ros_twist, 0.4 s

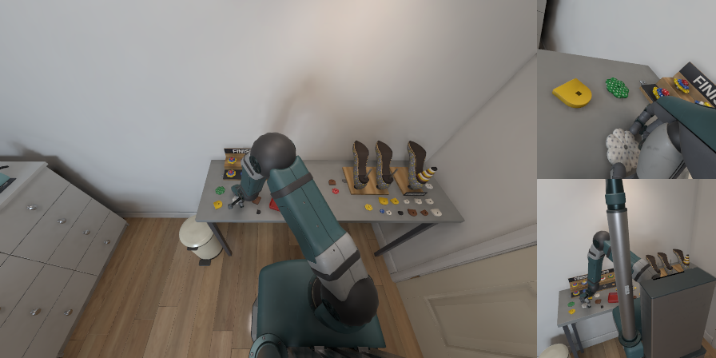R 495 339 -3, -4 8 -100, 88 48 0, 29, tips 16 17 107, 16 78 108, 6 44 65. Base. Camera 15 174 802, 61 1 -79, 1 -100 0

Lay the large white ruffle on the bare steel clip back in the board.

twist: {linear: {x: 0.025, y: -0.028, z: 0.089}, angular: {x: 0.11, y: -0.04, z: -0.14}}
gripper: {position: 0.025}
thumb: {thumb_x: 0.000, thumb_y: 0.000, thumb_z: 0.000}
index: {index_x: 0.000, index_y: 0.000, index_z: 0.000}
middle: {middle_x: 0.000, middle_y: 0.000, middle_z: 0.004}
cmd_vel: {linear: {x: 0.000, y: 0.000}, angular: {z: 0.000}}
